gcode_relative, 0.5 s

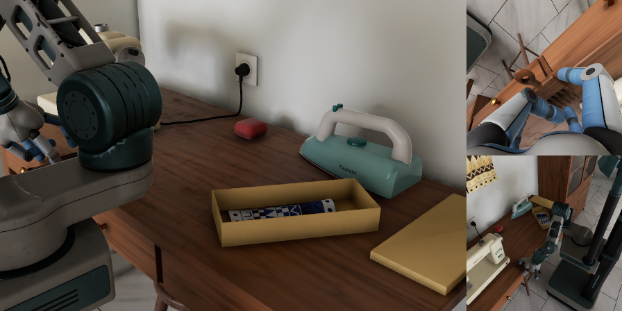R 282 408 18, 42 2 -91, 90 5 42, 20, tips 0 28 121, 43 0 158, 0 67 159, -39 0 158. Camera -127 -642 488, 62 67 -40, 73 -68 -1

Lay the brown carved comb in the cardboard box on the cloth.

G91 G1 X1.7 Y3.0 Z-4.7 A0.0 B0.0 C-3.1 S23.8
M100 (index) 1.3 0.0 0.0
M100 (middle) 0.0 3.0 0.7
M100 (ring) -3.7 0.0 -0.4
